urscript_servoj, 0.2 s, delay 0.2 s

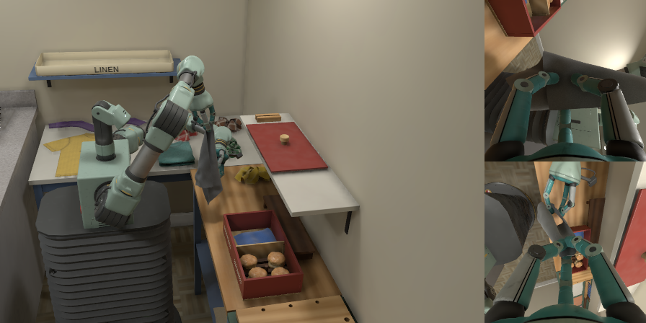R joints 149 5 -100 79 -82 111 -110, 394 48 405, 27 5 -96, 80 -57 19, 0, tips 0 -4 147, 8 2 148, -6 6 148. L joints 92 51 -95 101 -28 68 -77, 425 71 197, -31 -94 -17, 43 -30 85, 24, tips 0 19 147, 18 -10 147, -17 -10 147. Torso joints 209. Base. Camera 127 -1540 1156, 22 85 -49, 97 -22 4
servoj([2.6042, 0.0927, -1.7446, 1.3810, -1.4238, 1.9354, -1.9161]) # right
rq_move(255) # right
set_thumb([0.000, -0.004, 0.147]) # right
set_index([0.008, 0.002, 0.148]) # right
set_middle([-0.006, 0.006, 0.148]) # right
servoj([1.5988, 0.8937, -1.6559, 1.7636, -0.4895, 1.1952, -1.3495]) # left
rq_move(212) # left
set_thumb([0.000, 0.019, 0.147]) # left
set_index([0.018, -0.010, 0.147]) # left
set_middle([-0.017, -0.010, 0.147]) # left
set_torso([0.209])
set_base([0.000, 0.000, 0.0000])

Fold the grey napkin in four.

rq_move(197) # right
set_thumb([0.000, 0.020, 0.132]) # right
set_index([-0.023, -0.013, 0.123]) # right
set_middle([0.023, -0.013, 0.124]) # right
servoj([1.5969, 0.9138, -1.6551, 1.7829, -0.4928, 1.1969, -1.3503]) # left
rq_move(239) # left
set_thumb([0.000, 0.011, 0.147]) # left
set_index([0.010, -0.007, 0.147]) # left
set_middle([-0.010, -0.006, 0.147]) # left
set_base([0.000, 0.000, -0.0004])
